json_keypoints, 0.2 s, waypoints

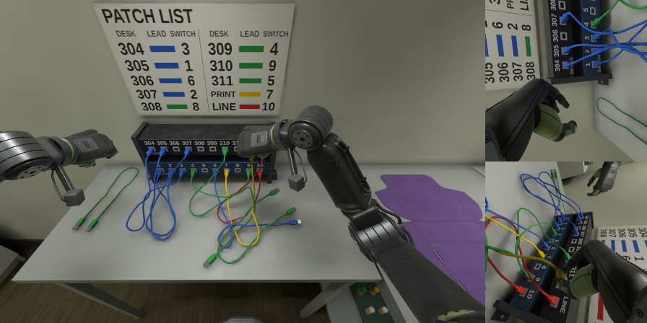R 515 -25 1013, 63 -3 -77, 5 100 0, 2, tips 15 34 124, 16 57 125, 7 45 62, -10 43 55, -22 42 51. L 496 407 1011, 44 55 -71, -78 63 0, 16, tips 15 -25 124, 15 -68 125, 6 -44 74, -10 -40 66, -22 -39 59. Base. Head 0 42. Camera 106 2 1351, 75 0 -67, 0 -100 0
{"right": {"points": [438.9, -21.3, 1106.3, 514.1, -36.2, 1013.4, 515.2, -13.9, 1013.4], "thumb": [14.8, 33.5, 123.9], "index": [16.0, 56.7, 125.2], "middle": [6.8, 45.0, 62.4], "ring": [-10.1, 43.1, 55.5], "little": [-21.9, 41.9, 50.9]}, "left": {"points": [442.8, 341.1, 1096.3, 481.8, 418.0, 1010.9, 509.7, 395.7, 1011.0], "thumb": [14.6, -25.2, 124.2], "index": [15.2, -68.1, 125.3], "middle": [6.3, -43.7, 73.8], "ring": [-10.2, -40.4, 66.0], "little": [-21.5, -39.3, 59.3]}, "base": [0.0, 0.0, 0.000], "head": [0.000, 0.726]}

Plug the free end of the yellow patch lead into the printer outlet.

{"right": {"points": [459.0, -22.1, 1090.3, 534.6, -32.5, 997.2, 534.9, -12.5, 997.3], "thumb": [16.9, 51.6, 117.4], "index": [18.9, 40.5, 118.5], "middle": [6.8, 45.0, 62.2], "ring": [-10.2, 43.4, 55.2], "little": [-21.5, 41.9, 51.0]}, "left": {"points": [442.9, 341.1, 1096.3, 481.9, 417.9, 1010.9, 509.7, 395.6, 1011.0], "thumb": [14.5, -25.3, 124.2], "index": [14.5, -68.1, 125.1], "middle": [6.2, -43.9, 73.5], "ring": [-10.2, -40.4, 66.1], "little": [-21.2, -39.3, 59.3]}}
